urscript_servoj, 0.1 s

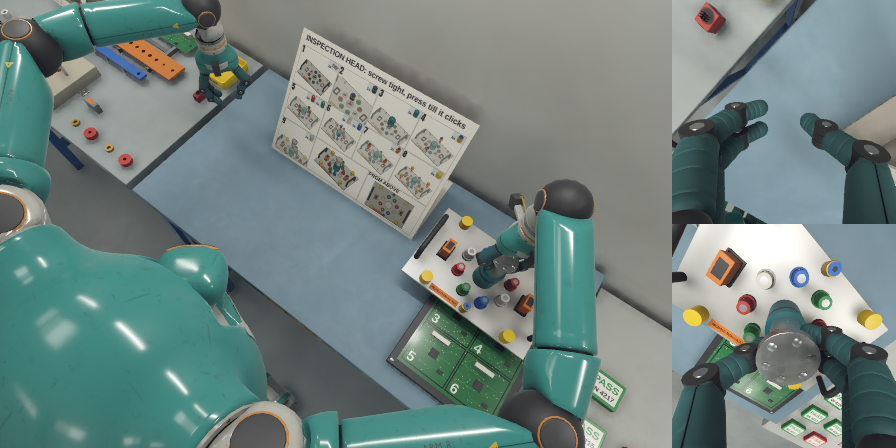R joints 75 69 -56 80 90 -97 74, 518 -368 145, -2 0 -100, 69 -72 -1, 26, tips 0 -21 145, 12 23 147, -12 22 147. L joints 84 69 -76 80 -84 83 -17, 528 353 103, 1 0 -100, 70 -71 1, 30, tips 0 24 145, 12 -23 146, -12 -23 146. Torso joints 486. Base. Camera 99 -273 897, 36 24 -90, 60 -80 2
servoj([1.3151, 1.2015, -0.9732, 1.3948, 1.5661, -1.6946, 1.2861]) # right
rq_move(202) # right
set_thumb([0.000, -0.021, 0.145]) # right
set_index([0.012, 0.023, 0.147]) # right
set_middle([-0.012, 0.022, 0.147]) # right
servoj([1.4584, 1.2087, -1.3345, 1.3992, -1.4604, 1.4435, -0.2986]) # left
rq_move(195) # left
set_thumb([0.000, 0.024, 0.145]) # left
set_index([0.012, -0.023, 0.146]) # left
set_middle([-0.012, -0.023, 0.146]) # left
set_torso([0.486])
set_base([0.000, 0.000, 0.0000])

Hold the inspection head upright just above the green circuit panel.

servoj([1.3426, 1.1596, -0.9787, 1.3383, 1.5472, -1.7078, 1.2731]) # right
rq_move(232) # right
set_thumb([0.000, 0.004, 0.134]) # right
set_index([0.012, 0.000, 0.138]) # right
set_middle([-0.012, 0.000, 0.138]) # right
servoj([1.4547, 1.2100, -1.3352, 1.4016, -1.4597, 1.4414, -0.2984]) # left
set_thumb([0.000, 0.023, 0.145]) # left
set_middle([-0.012, -0.022, 0.146]) # left
set_base([0.000, 0.000, -0.0002])
